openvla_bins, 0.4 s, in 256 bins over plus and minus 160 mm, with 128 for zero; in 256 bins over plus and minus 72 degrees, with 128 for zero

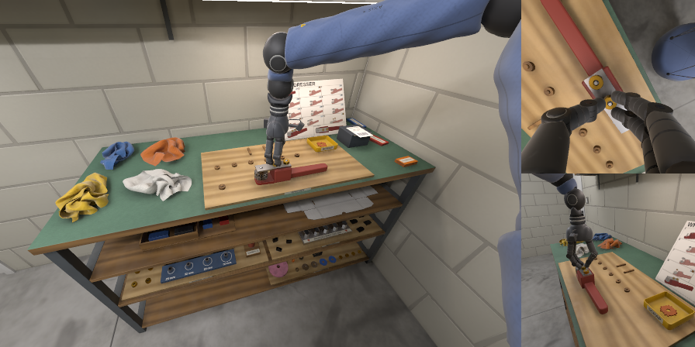R 60 -56 749, 0 79 61, -34 58 -74, 8, tips 0 -15 175, 15 14 177, -15 16 177. Camera 512, 0 -80 -60

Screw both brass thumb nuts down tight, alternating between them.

129 129 127 128 187 173 8 128 128 128 128 128 128 128 128 128
